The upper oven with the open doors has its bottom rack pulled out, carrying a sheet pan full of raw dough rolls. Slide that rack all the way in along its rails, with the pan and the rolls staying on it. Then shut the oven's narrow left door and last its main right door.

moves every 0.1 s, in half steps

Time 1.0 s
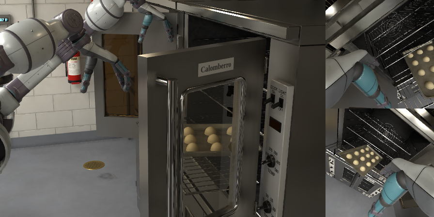C517 R448593624500600501596499528119t521486652i530630654m506630655e355578531 L491574762500600501404500473119t521514652i530370654m506370654e379588786

hold
R503512500 L488500497
R506530501 L467502492500498500500
R509556499 L440504489
R512574499 L416506487500496500500
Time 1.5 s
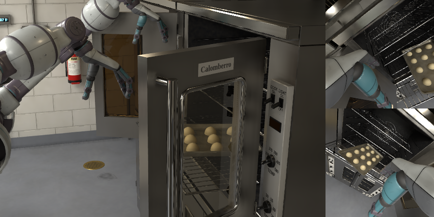C517 R450602624500600501596500528119t521486652i530630654m506630655e356580530 L482575760500600501404500472119t521514652i530370654m506370654e375589791

R514590499 L400508481e443508561
R517598500 L390508478498496501500e438504557
R518604497 L388508478497496502500e442506552
R518606497 L388510478498496504500e447508546
R522604499 L390508478500496503500e448506540
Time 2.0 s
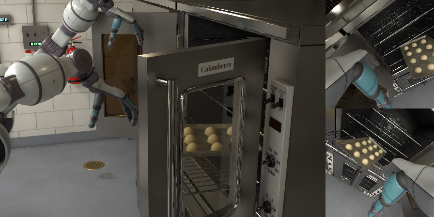C517 R454625624500600501596499528119t521486652i530630654m506630655e361590524 L456577756501600501405501468119t521514652i530370654m506370654e360592807

R520606500 L390510478500494503500e447504536
R519604499 L389508477e434490531
R519604499 L388508478498496504500e424482528
R518604497 L385506477497496502500e432488525
R516604498 L386508479497496502500e442500525
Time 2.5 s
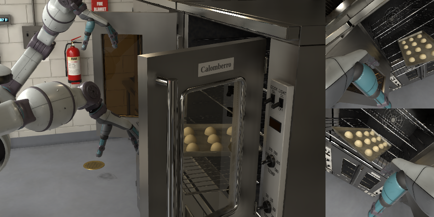C517 R460655623500600501596500527119t521486652i530630654m506630655e367599521 L424580750502600500407502464119t521514652i530370654m506370654e343590816

R522604499498500501500 L389510487500496503500e446506524
R528602502 L390512498e443510527
R539590506 L394512518500502503500e434522535
R554570513 L398514540498506504500e429536542
R563542519 L408514564498510504500e427550546
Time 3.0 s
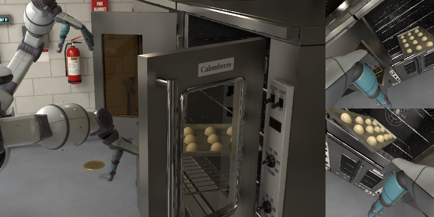C517 R470678624499600500596501527119t521486652i530630654m506630655e378602524 L396583753501600501406501465119t521514652i530370654m506370654e326595824

R567516521 L422516584498514504500e425562547
R570502521 L440516598500516503500e426570544
R574500520 L455516605500518503500e429572539
R582500522 L463514606498518501500
R595496525500500497500 L469512607500518500500
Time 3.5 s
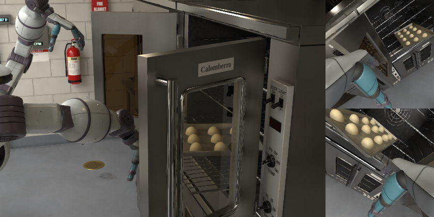C517 R486679629499600500596501527119t521486652i530630654m506624656e391594536 L383586777501600500402501478119t521514652i530370654m506370654e307613835

R606498530m500507498 L476516609501518502500
R611500530m499508498 L481518613501516502500
R611498530m499509498 L485520612500516500500
R608498530m499509498 L488522610500514497500
R607498528m499508498 L493524609500512497500
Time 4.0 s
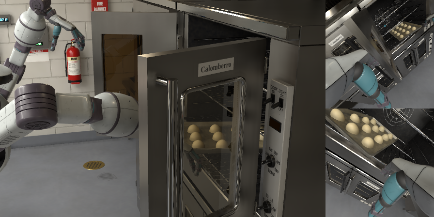C517 R516680638499600500596501527119t521486652i530630654m506629655e408591554 L378592809502600500400502495119t521514652i530370654m506370654e294629840

R607498528 L498528610500510497500
R607498528m499507498e564532560 L512532608502506496500
R607498531e564550550 L524536604503502493500
R597500528m500507498e561560543 L541538597501500492500
R584500523e553558538 L555538586501500492500
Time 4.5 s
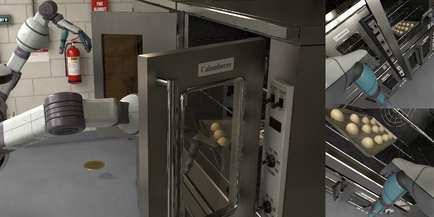C517 R542679645498600500596501527119t521486652i530630654m505632654e425602569 L384600836507600499400507499119t521514652i530370654m506370654e287637841

R565502517e539540536 L575534562503500490500
R549500514e525524531 L594524531502500489500
R534498510 L603514502502500489500
R526502506m500503500 L603510485502498489500e537484500
R521500505 L588504478
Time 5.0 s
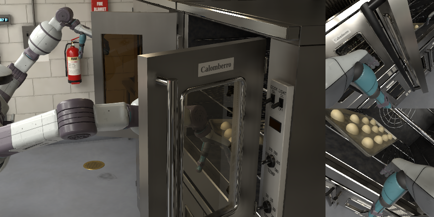C517 R552679648500600500596500527119t521486652i530630654m506632654e432608577 L408605841514599500401514499119t521514652i530370654m506370654e294637841

R518500504m501502500e512512513 L565502480501500492500
R512500503e509514506 L539502486
R507502503e504508502 L515500494
Re502506499
R501502502m499504498 L502500499
